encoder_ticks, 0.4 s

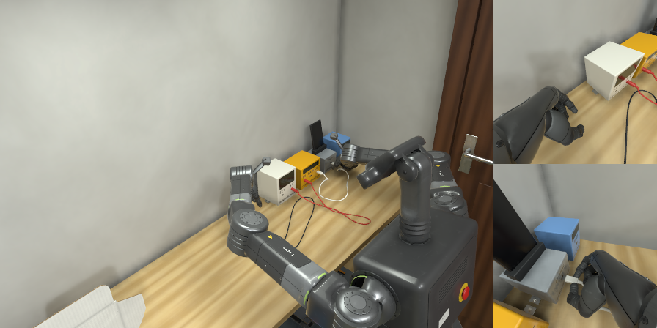R joints 81 63 -81 75 37 -64 131, 641 -558 28, 62 5 -78, 0 -100 -6, 2, tips 17 34 106, 18 57 108, 6 45 63, -10 43 56, -22 42 51. L joints 105 1 -105 48 108 -49 37, 659 -95 93, -21 -33 -92, -95 27 12, 14, tips 15 -27 124, 15 -68 125, 6 -43 74, -10 -40 66, -22 -39 60. Torso joints 208. Base. Camera -257 757 1012, 64 -57 -52, -70 -71 -7
2973,2762,1128,2905,2474,1325,3536,2,17,34,106,18,57,108,6,45,63,-10,43,56,-22,42,51,3248,2063,855,2589,3272,1494,2464,14,15,-27,124,15,-68,125,6,-43,74,-10,-40,66,-22,-39,60,208,0,0,2048

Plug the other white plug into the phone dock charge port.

2970,2758,1133,2897,2474,1327,3532,0,18,38,104,20,52,105,6,45,63,-11,43,56,-21,42,52,3247,2063,855,2588,3273,1494,2463,14,15,-26,124,14,-68,125,6,-43,74,-10,-40,66,-21,-39,59,208,0,0,2048
